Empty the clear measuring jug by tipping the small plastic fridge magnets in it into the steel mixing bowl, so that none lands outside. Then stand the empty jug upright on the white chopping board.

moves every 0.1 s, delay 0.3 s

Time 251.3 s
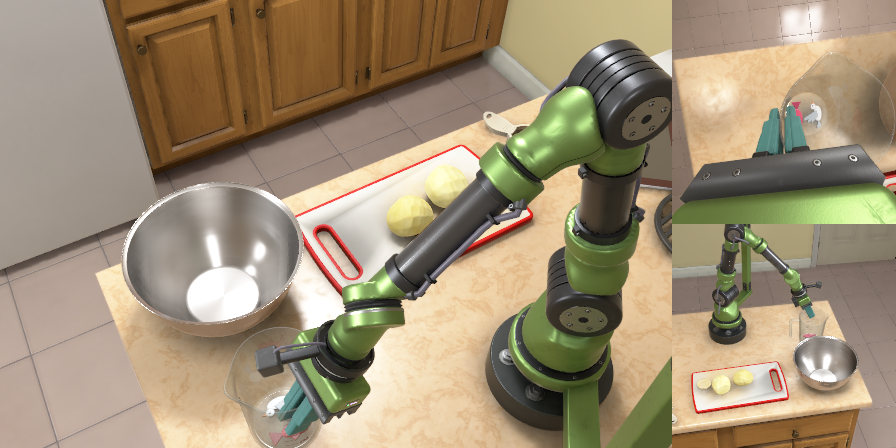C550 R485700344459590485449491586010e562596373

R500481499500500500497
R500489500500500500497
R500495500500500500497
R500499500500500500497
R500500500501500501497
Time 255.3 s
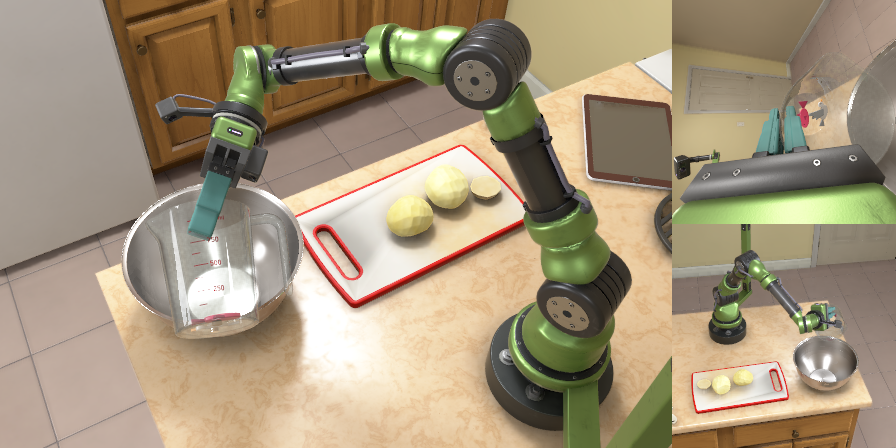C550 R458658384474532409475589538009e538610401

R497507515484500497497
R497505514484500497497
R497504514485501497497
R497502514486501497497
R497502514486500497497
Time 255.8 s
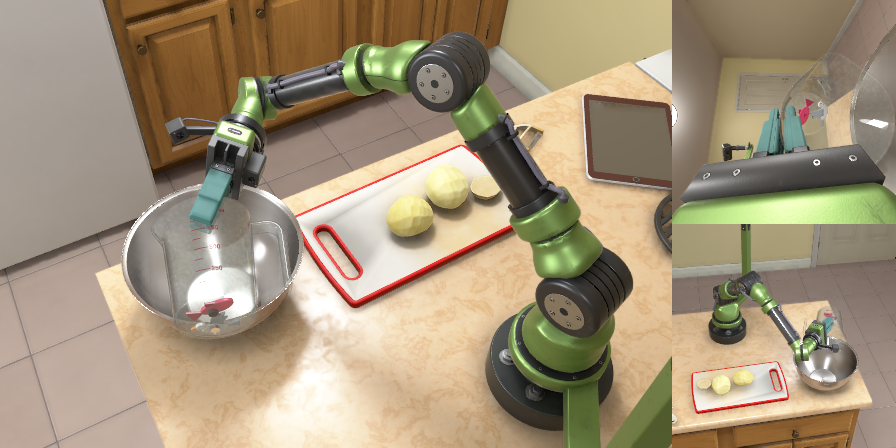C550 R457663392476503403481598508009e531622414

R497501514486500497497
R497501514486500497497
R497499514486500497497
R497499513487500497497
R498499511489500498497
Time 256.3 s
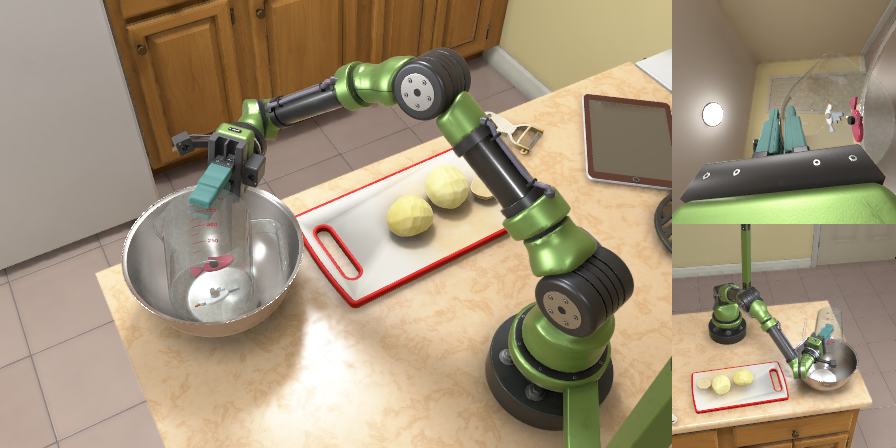C550 R455664400474479406486597482009e528633423

R498498508491500499497
R499499505495500499497
R500499502498500499497
R500500500499500500497
R500500500499500500497
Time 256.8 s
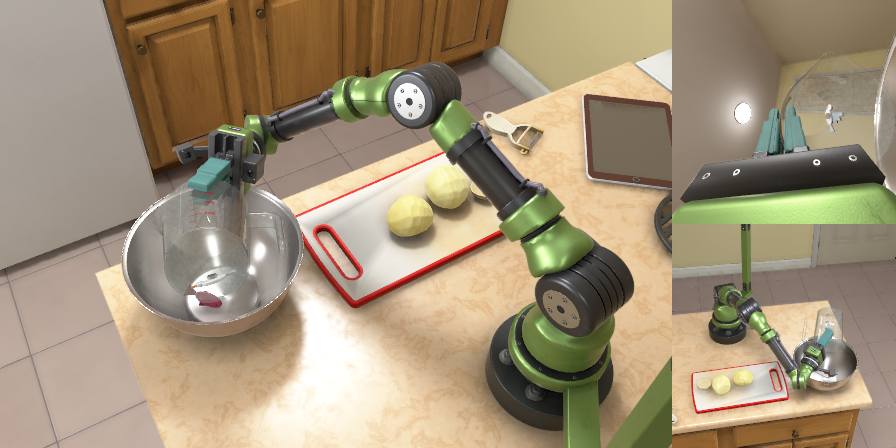C550 R454664405474461412489592463009e527642428

R500500500500500500497
R500499500500500500497
R500499499500500500497
R500500499499500500497
R500500500499500500497
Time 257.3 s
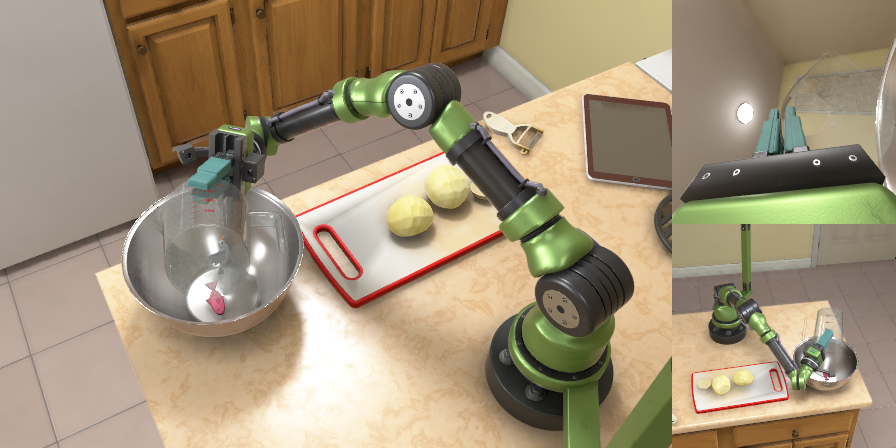C550 R454664406474461412490592462009e527642428

R500500500500500500497
R500498500501500500497
R502496500503501499497
R506493501507501499497
R510490503511502499497
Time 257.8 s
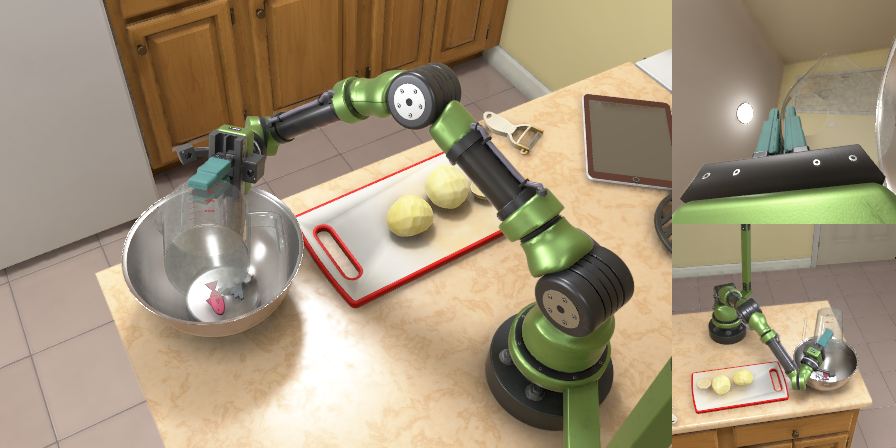C550 R454664406474461412490592462009e527642428

R513487503515503499497e518470493
R516486503517503498497
R517485503518503498497
R517486502519503498497
R518487503519503498497
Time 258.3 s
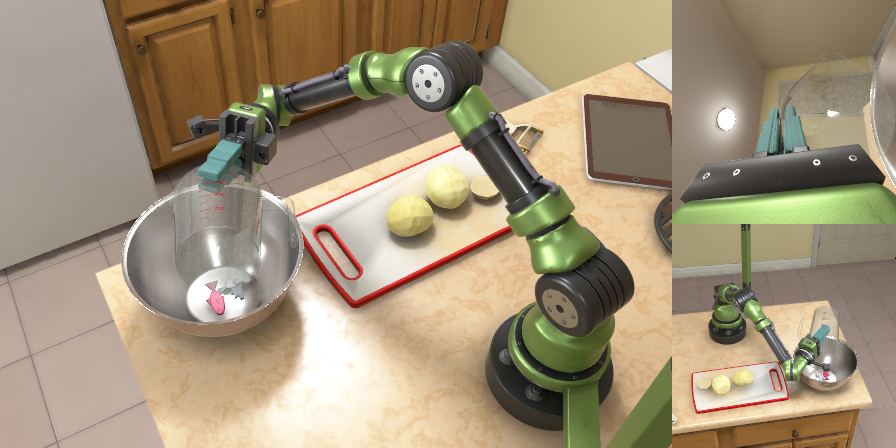C550 R459659407469480407490598482009e532632425

R519489503519503498497
R519490503518503499497
R519491502518503499497
R519493503518504498497
R519495502519503498497
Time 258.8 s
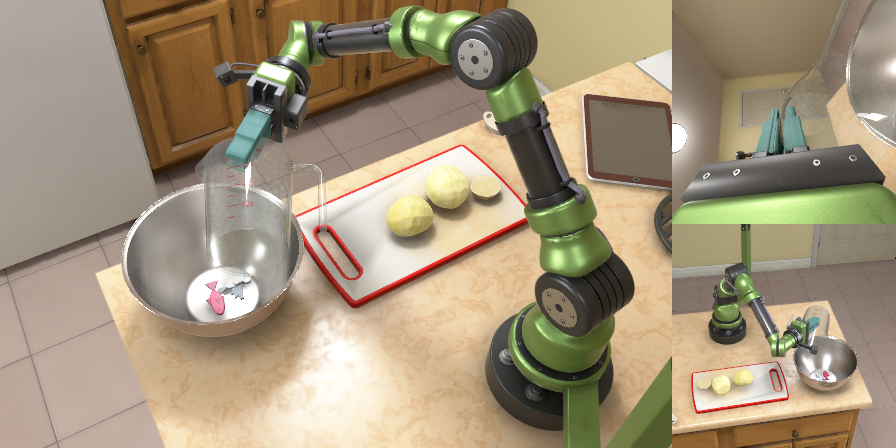C550 R469652408464515408495598518009e542615415

R519497502519503498497
R520499502518503498497
R520500503518503498497
R519502503519503498497
R519505502519503498497
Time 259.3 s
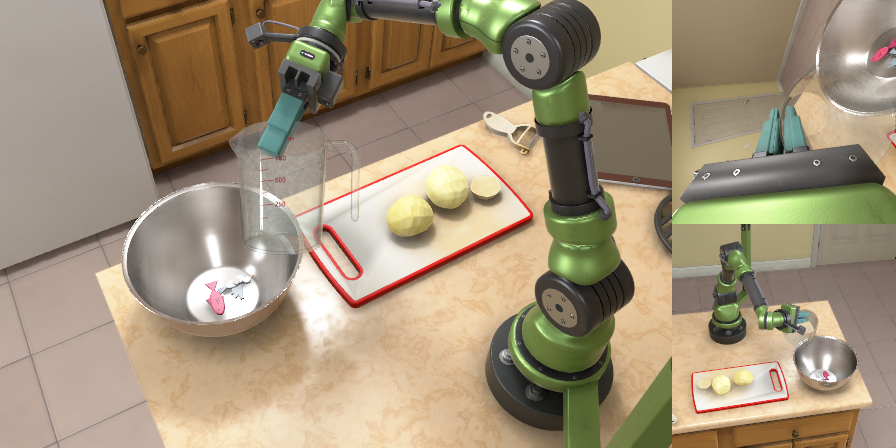C550 R479649409459546422500586551009e553603401

R518508502518503499497
R518510502518503499497
R518512502519503498497
R517515502519503498497
R516518502519504498497
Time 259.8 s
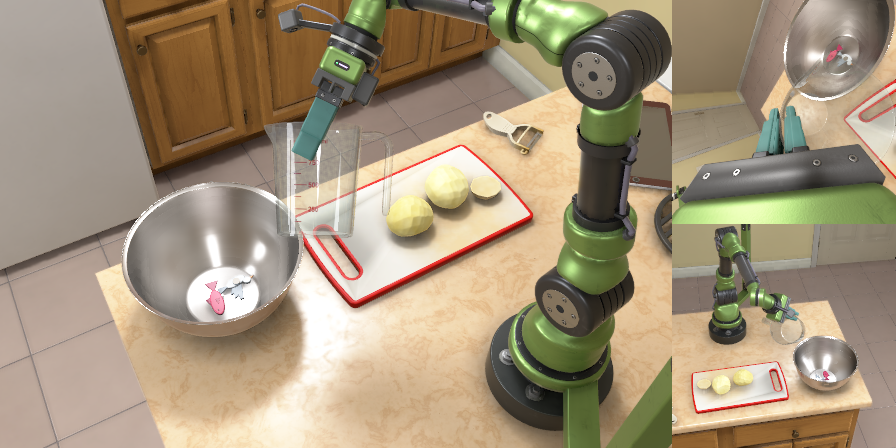C550 R489652410456571445506563577009e564597387

R515521502519504498497
R514524502519503498497
R513528501519503498497
R512533501519503498497
R510538501518503498497
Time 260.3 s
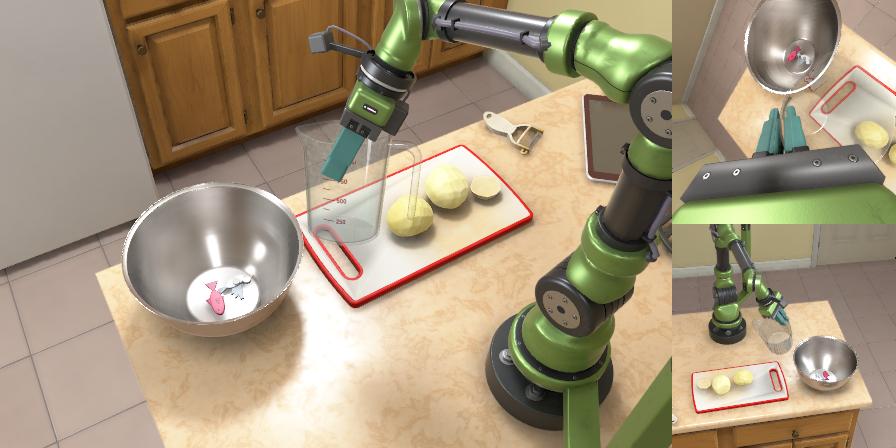C550 R498662412457587477514532594009e575595372

R508542500517503498497
R505542500515503498497
R503538500511502499497
R501532500506501499497
R500525500502500500497
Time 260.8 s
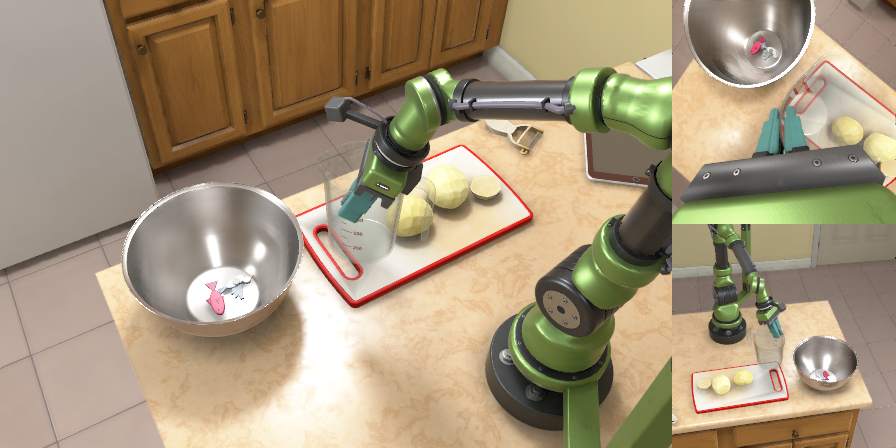C550 R503682411459591509520499598009e582597363

R500518500
R500512500
R500507500
hold
R501501500
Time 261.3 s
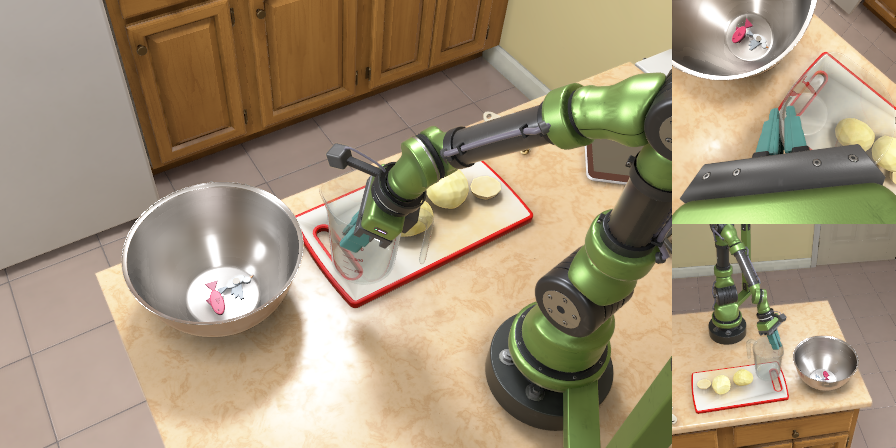C550 R504697411460590516521492597009e577596368

hold
hold
R500500500
hold
hold
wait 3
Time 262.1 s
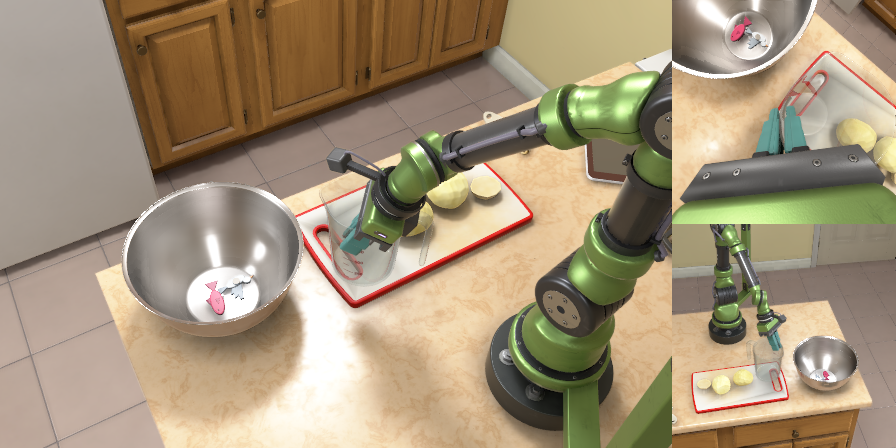C550 R504697411460590516521492597009e576596369

hold
hold
R500500500500500500533
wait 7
R500499500
R501496500
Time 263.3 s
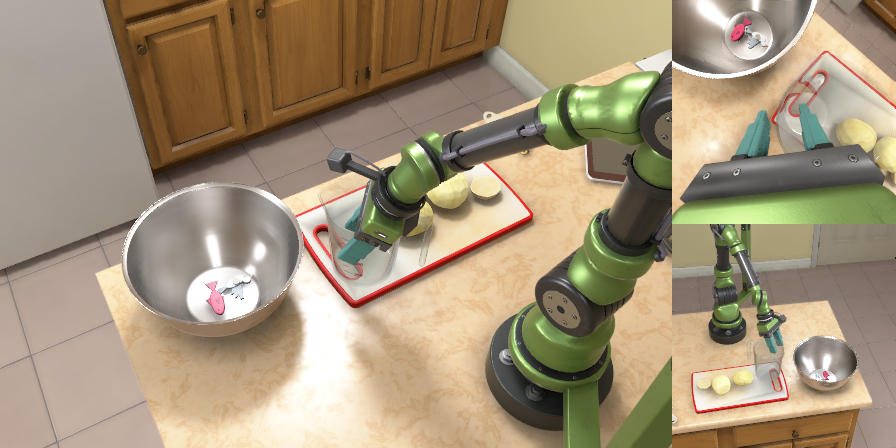C550 R504697411460590516521492597042e576596369

R503490499
R505478498
R507467497
R508458497
R509455496500501499500
R509459496
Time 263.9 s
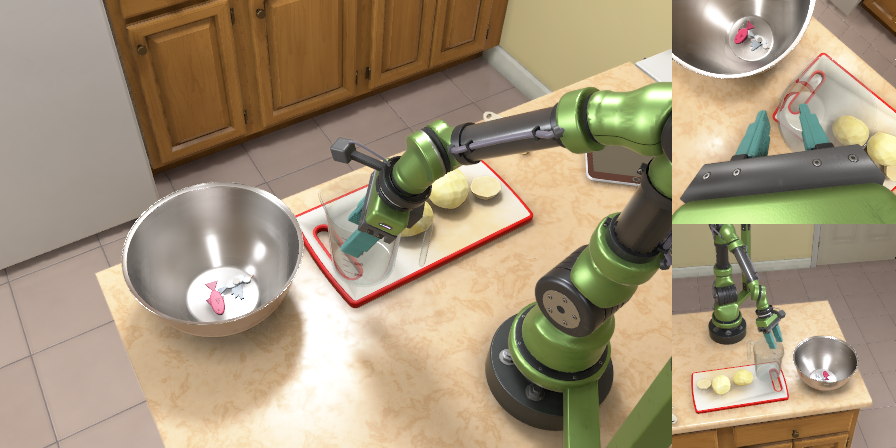C550 R505691411460590516521492597042e580596364

R507466497
R505477498500500500500
R503487499
R501494500
hold
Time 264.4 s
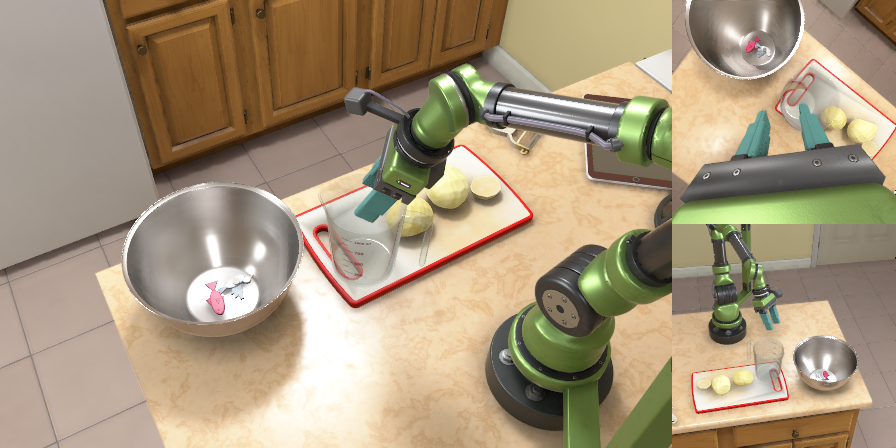C550 R509670409461590517522491597042e590601351

hold
hold
hold
hold
hold
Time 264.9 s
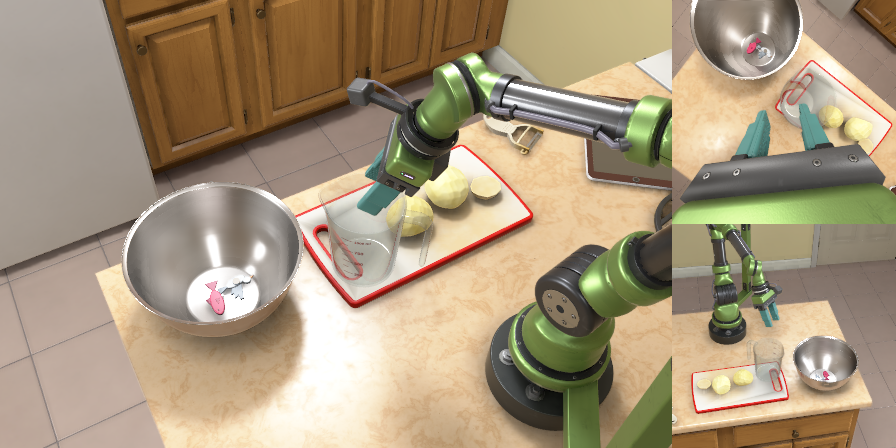C550 R510667409461590517522491597042e591601350

hold
hold
hold
hold
hold
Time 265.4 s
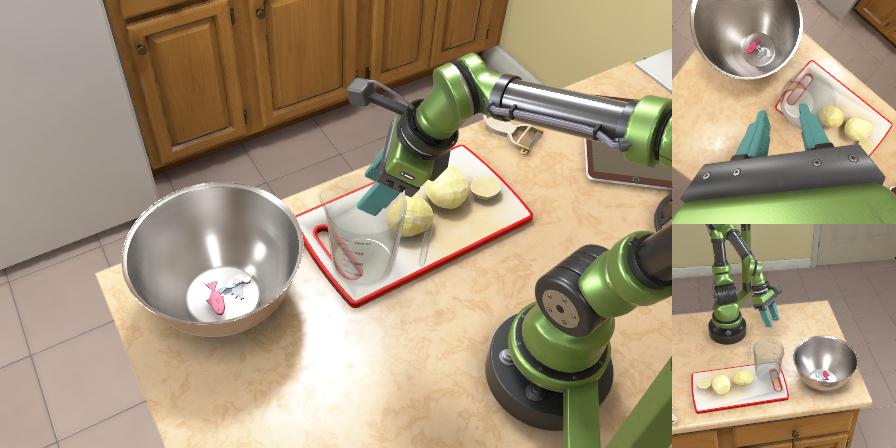C550 R510667409461590517522491597042e591601350

done
